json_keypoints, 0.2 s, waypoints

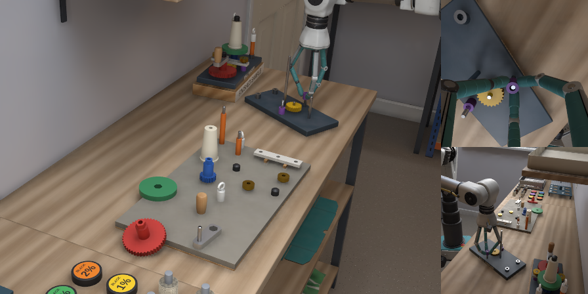R 362 -722 61, 0 0 -100, -95 31 0, 12, tips 0 -14 199, 10 4 199, -11 6 199. Base. Camera 449 929 746, 8 -88 -47, -99 -12 6
{"arm": {"points": [361.7, -722.1, 180.5, 377.1, -727.4, 60.6, 346.9, -717.4, 60.5], "thumb": [0.0, -14.3, 198.7], "index": [9.6, 4.3, 198.8], "middle": [-10.7, 5.7, 198.7]}, "base": [0.0, 0.0, 0.000]}

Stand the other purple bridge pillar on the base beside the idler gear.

{"arm": {"points": [361.4, -722.7, 172.8, 371.3, -726.2, 52.8, 352.3, -719.9, 52.8], "thumb": [0.0, -2.7, 195.1], "index": [-1.9, -5.1, 193.8], "middle": [1.2, -3.7, 193.7]}, "base": [0.0, 0.1, 0.000]}
